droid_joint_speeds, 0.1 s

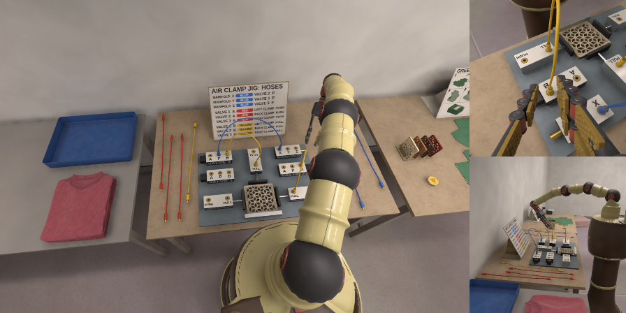R joints 36 76 13 31 1 105 1, 536 -370 201, -57 44 -69, 61 79 0, 29. Torso joints 433. Base. Camera 48 163 1109, 49 -14 -86, -29 -96 0

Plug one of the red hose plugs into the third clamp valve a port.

[-0.19, -0.86, 0.34, 0.63, -0.31, -0.34, -0.43, 0.78, 0.000, 0.000, 0.000, 0.00]
